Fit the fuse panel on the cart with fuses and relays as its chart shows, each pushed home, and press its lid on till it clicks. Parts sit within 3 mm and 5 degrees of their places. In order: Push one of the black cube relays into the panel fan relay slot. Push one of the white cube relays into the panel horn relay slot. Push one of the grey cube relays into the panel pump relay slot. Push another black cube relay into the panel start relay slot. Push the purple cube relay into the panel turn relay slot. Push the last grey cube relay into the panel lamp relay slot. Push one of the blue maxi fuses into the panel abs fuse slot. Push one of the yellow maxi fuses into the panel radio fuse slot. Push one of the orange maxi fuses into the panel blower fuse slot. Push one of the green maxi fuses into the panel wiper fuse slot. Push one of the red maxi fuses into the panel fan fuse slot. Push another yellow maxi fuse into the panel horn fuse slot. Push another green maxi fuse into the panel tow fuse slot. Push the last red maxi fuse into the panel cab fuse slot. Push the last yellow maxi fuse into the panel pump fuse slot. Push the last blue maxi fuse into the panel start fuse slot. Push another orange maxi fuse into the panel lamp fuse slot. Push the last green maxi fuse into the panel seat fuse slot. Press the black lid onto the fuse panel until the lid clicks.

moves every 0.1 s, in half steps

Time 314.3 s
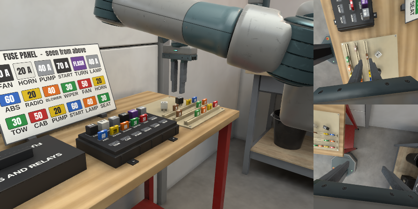C518 R613517552500600500565500576128e697458536 L522564489500600499423500563025e477488418

L568528597e561522602
L557532583e555526586
L547532567503502499500e545526566
L533530548
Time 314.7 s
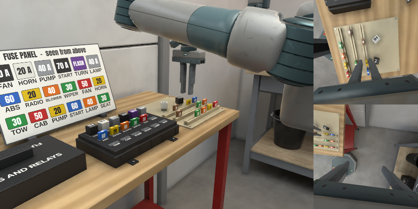C518 R613517553500600500565500576128e697458536 L533570506500600499423500564025e487492434

L521528527
L510520511
L504512502
hold
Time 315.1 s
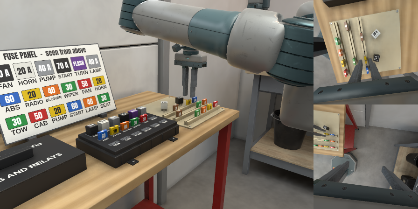C518 R613517552500600500565500576128e696458536 L535574509500600500423500564025e489494438

hold
hold
L500516496500498500500
L500534496500496500500
L500544496
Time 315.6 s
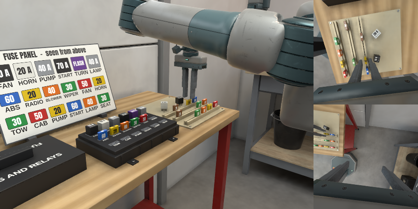C518 R613517552500600500565500576128e697458536 L535576509500600500423500563025e489496438

L501538498
L501524498
hold
hold
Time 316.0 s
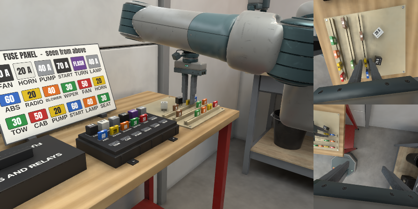C518 R613517552500600500565500576128e697458536 L535582509500600500422500563025e489499438

L500498496500500500475
hold
hold
hold
L501496498
